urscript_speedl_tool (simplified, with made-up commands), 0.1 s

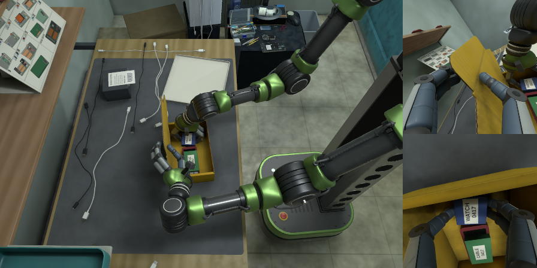R -63 1070 609, 0 100 0, 100 0 1, 52, tips 0 -33 145, 12 36 146, -12 35 147. L -127 857 452, -42 -1 91, 67 67 32, 33, tips 0 26 145, 12 -25 147, -12 -24 147. Base. Camera 1890, -1 86 51, 100 1 0

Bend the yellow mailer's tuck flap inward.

right: speedl(in_tool([-0.001, 0.001, 0.023, 0.00, 0.00, 0.00]), a=5)
right: rq_move(180)
right: set_thumb([0.000, 0.000, 0.000])
right: set_index([0.000, 0.000, 0.000])
right: set_middle([0.000, 0.000, 0.000])
left: speedl(in_tool([-0.005, 0.002, -0.002, 0.05, -0.08, 0.70]), a=5)
left: rq_move(188)
left: set_thumb([0.000, 0.000, 0.000])
left: set_index([0.000, 0.000, 0.000])
left: set_middle([0.000, 0.000, 0.000])
set_base([0.000, 0.000, 0.00])
